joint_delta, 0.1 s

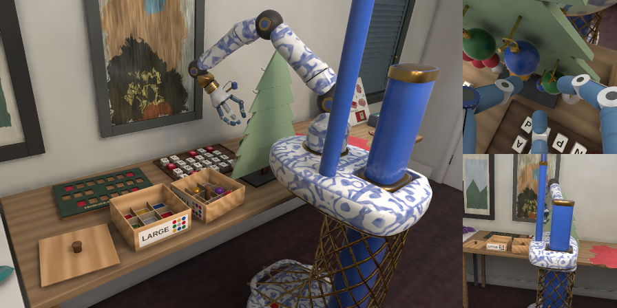R joints -18 45 9 86 -14 93 -49, 407 112 263, -55 -42 -73, 0 87 -50, 42, tips 0 -29 147, 25 15 147, -25 14 146. Torso joints 595. Base. Camera -538 944 707, 69 -59 -43, -63 -78 6

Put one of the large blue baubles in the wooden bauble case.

R528497474489533544540501t500500500i500500500m500500500 B500500500
